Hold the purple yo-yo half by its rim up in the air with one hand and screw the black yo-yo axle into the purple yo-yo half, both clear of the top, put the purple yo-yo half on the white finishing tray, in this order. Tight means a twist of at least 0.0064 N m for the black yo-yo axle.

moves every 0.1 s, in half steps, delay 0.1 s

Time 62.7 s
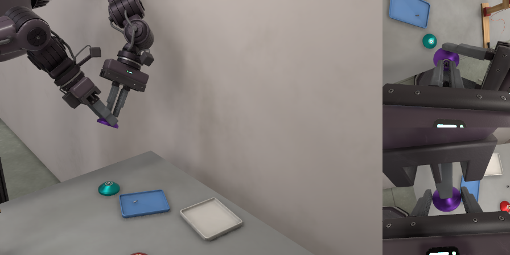C524 R459583438560579513551474418054e369543374 L458579440473586457431452446010e433497533

L497498502530404548500
L497498502530406548500
L497498502530406548500
L497500502530406548500
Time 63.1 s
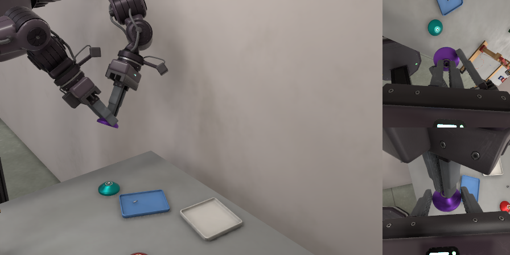C524 R458583438560579513551474418054e369543374 L458579439473586457506456410010e434504533

L497500502530404548500
L495498503530404548500
L495498503529406546500
L498498504530404548500
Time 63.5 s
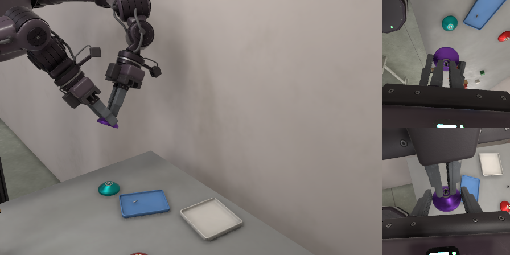C524 R458583438560579513551474418054e369543374 L458579439473586456576491436010e435511533

L498498504530404548500e497512490
L497498502530406548500e498500489
L497498502530406548500e498500489
L497498502530404548500e499502491
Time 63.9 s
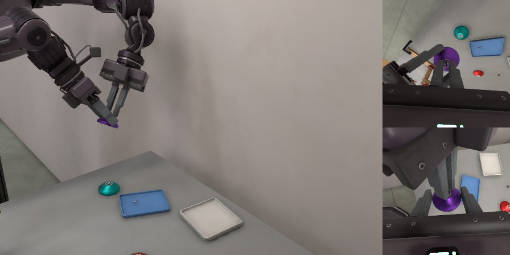C524 R458583438560579513551474418054e369543374 L458579439473586456595532505010e435513532

L498498504530404548500e499500494
L498498504530404548500e499500494
Re498498501 L498498504530404548500e500500496
L497498502526410545497
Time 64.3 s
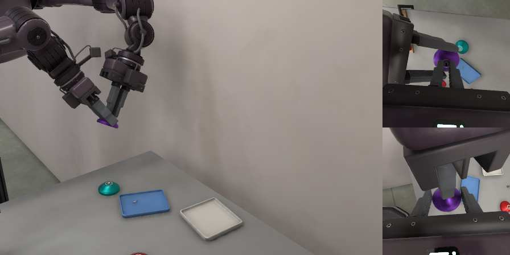C524 R458583439560579513551474418054e370543374 L458579439474586456549551571010e435513532

L495498503516444528500
hold
L498498504
L499498503500500500497
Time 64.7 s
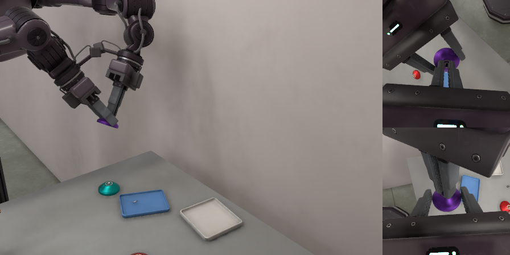C524 R458583438560579513551474418054e369543374 L458579439474586456513548587004e435515532

hold
hold
hold
L497498502485542478500
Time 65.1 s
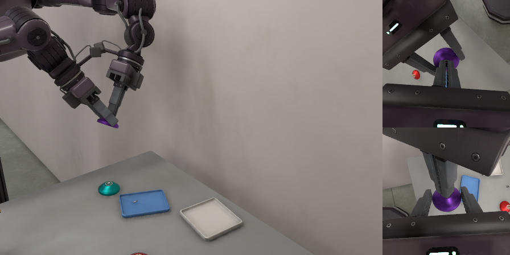C524 R459583438560579513551474418054e369543374 L458579439474586456513548587003e435515532

L497498502473582458504e500472504
L498498504470594452500
L497498502470594452500
L498498501469596451500
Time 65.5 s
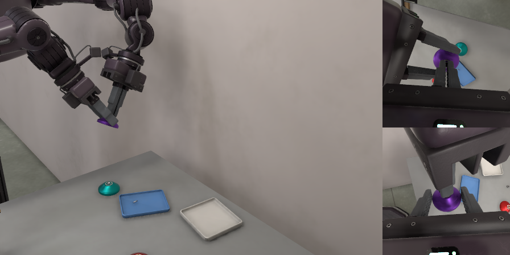C524 R459583438560579513551474418054e369543374 L458579439473586456570549552003e435509533

L498498501469596451500
L497498502470594452500
L497498502470594452500
L497498502470596452500e494468494
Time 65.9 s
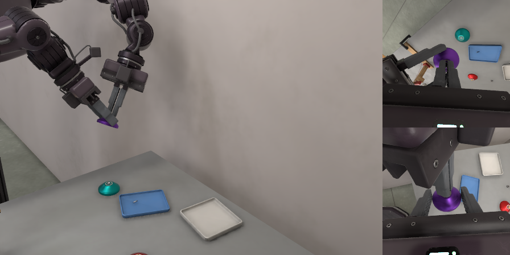C524 R458583438560579513551474418054e369543374 L458579439473586456596520480003e434503534

L497498502469596451500
L497498502469594451500
L497498502470594452500
L497498502470596452500
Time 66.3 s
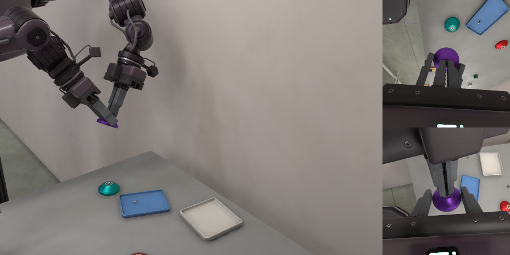C524 R458583439560579513551474418054e369542374 L458579439473586456557477421003e433496534

L497498502470596452500
L497498502470596452500
L498498504470594452500
L498498504470594452500e495496491
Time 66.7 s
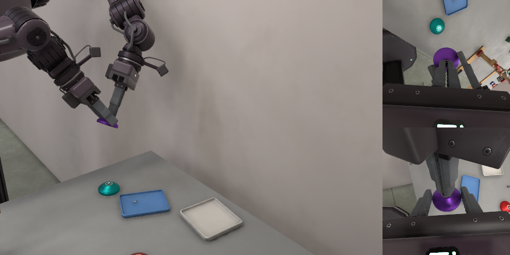C524 R458583439560579513551474418054e369542374 L458579439473586457478451416003e431490532

L498500504472594451500e499506494
L498500504470596452500e501506497
L498498504470596452500e501506495
L498500504472596451500e500504496
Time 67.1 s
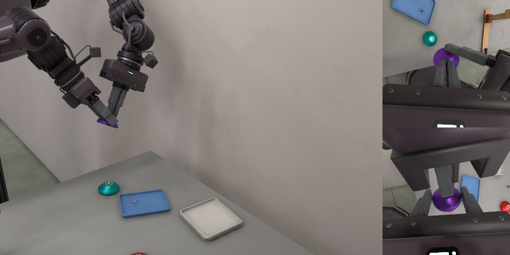C524 R458583439560579513551474418054e369543375 L458579439473586456415457468003e430490532

L498500504474590455510e500506496
L498500504484556472507
hold
L499498503499502498500
